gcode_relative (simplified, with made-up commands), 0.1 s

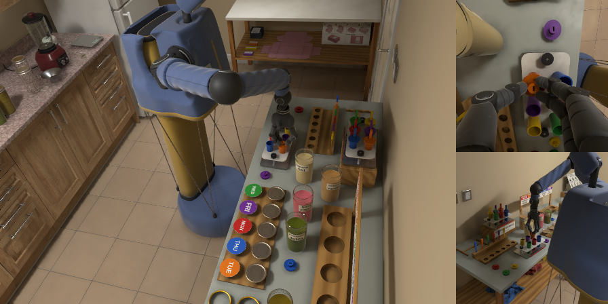R 582 -95 131, -1 0 -100, -99 -12 1, 14, tips 0 -20 176, 15 16 177, -15 17 177. Base. Camera 1188 -1380 1397, -44 59 -68, 86 50 -11

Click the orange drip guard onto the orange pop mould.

G91 G1 X0.0 Y0.0 Z0.0 A0.0 B0.0 C0.0 S13.3
M100 (thumb) 0.0 -4.0 1.0
M100 (index) 0.0 2.0 1.0
M100 (middle) 0.0 3.0 1.0
